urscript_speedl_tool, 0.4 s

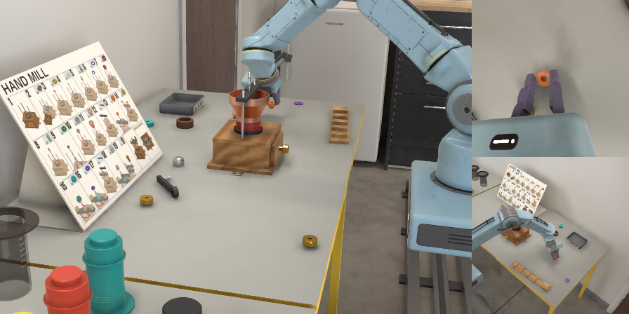R 120 501 1821, 29 81 51, 87 -1 -48, 23. Base. Camera 1312, 1 35 94, 100 -2 0

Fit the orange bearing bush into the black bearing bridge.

speedl(in_tool([-0.066, 0.054, -0.211, 0.03, 0.00, -0.04]), a=5)
rq_move(250)
set_base([0.000, 0.000, 0.000])
